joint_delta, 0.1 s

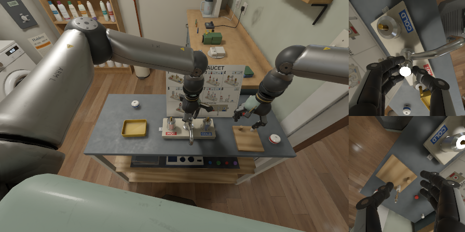R joints 109 39 -119 99 -71 12 92, 543 -245 160, -1 0 -100, 56 83 0, 59, tips 0 -39 145, 23 37 146, 0 38 147, -23 37 147. L joints 100 11 -111 90 -69 6 148, 541 16 128, 6 -2 -100, -93 36 -6, 25, tips 0 19 144, 23 -13 144, 0 -23 147, -23 -12 144. Torso joints 761. Base. Head 11 53. Camera 128 13 679, 59 12 -80, 19 -98 0

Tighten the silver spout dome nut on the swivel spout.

R500500500499500500500501t500500500i500500500m500500500r500501500 L527499459502549539209485t500491498i500500500m500511497r500499501 B500500500
